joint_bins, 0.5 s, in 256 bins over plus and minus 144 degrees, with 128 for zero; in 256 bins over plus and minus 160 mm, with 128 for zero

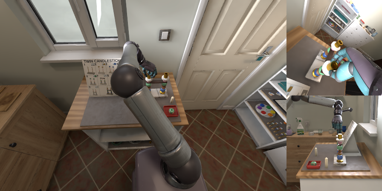R joints -42 50 -45 66 -3 82 102, 609 65 225, 0 0 -100, -9 -100 0, 22, tips 14 28 124, 24 66 125, 5 64 124, -10 43 56, -22 42 51. Torso joints 704. Base. Head -4 52. Camera 17 151 753, 62 -5 -78, -7 -100 0

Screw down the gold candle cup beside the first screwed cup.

124 123 129 136 123 117 118 77 124 110 132 129 139 130 128 137 130 128 128 128 128 128 128 128 128 128 128 128 128
